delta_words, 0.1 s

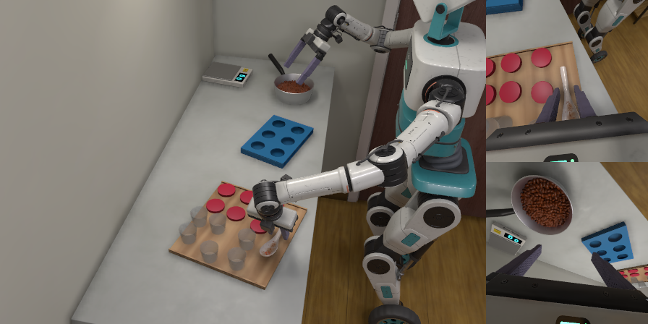R 204 931 1700, -55 82 -16, 28 0 -96, 128. L 113 1063 988, 19 91 38, 89 0 -45, 36. Base. Camera 1091, 1 63 78, 100 -1 0

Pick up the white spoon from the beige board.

R right 0 L down 5
